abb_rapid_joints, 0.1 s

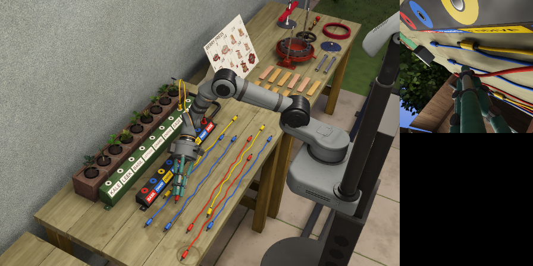R joints 9 -28 65 92 56 72 -85, 511 342 45, -28 80 -53, 20 -49 -85, 17. Torso joints 754. Base. Camera -120 1397 1417, 35 -67 -66, -87 -48 3
MoveAbsJ [8.8,-27.6,65.0,91.9,56.2,71.9,-85.0], vmax, fine, tool0;
g_MoveTo 16.5;
Set_torso [753.6];
Set_base [0.0,0.0,0.0];

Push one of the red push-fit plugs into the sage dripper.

MoveAbsJ [9.0,-27.2,56.7,92.2,48.3,71.4,-78.5], vmax, fine, tool0;
g_MoveTo 6.7;
Set_base [0.0,-0.2,0.0];
